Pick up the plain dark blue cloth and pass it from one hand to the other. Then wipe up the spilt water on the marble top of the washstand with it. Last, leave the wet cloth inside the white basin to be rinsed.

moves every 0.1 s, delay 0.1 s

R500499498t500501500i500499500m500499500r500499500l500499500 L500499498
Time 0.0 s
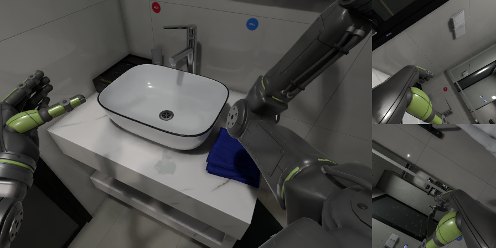C546 R563503376461483590592500540096t515488623i521606624m504606625r487607622l472604602e537584333 L442555325555483582583501444096t515512623i521394624m504394625r487393622l472396602e418623227

R499505498498499498500t500512501i500488501m500488500r500488500l500491505
R498516497496497496500t500511501i500490501l500492504
R497529496493495492500t500508501m500490500r500490500
R496540496490493490500m500500499l501497502
R496546496488493488500t500507501i500496500m500499500
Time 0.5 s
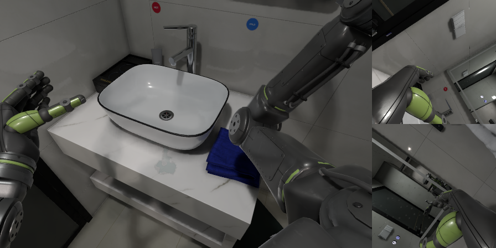C546 R562513375455494589589496545081t515499624i521595625m504595625r488595622l472594607e538589331 L442555325555483582583501444096t515512623i521394624m504394625r487393622l472396602e418623227

R495548496487492488500t500501500i500499500
R495548496487492488500t500506500i500497500m500497500e514529481 L499499499
R495547497488492488500t500498499i500499500m500499500
R495548497487492487500i500501500l500499500
R494547497487492487500i500501500
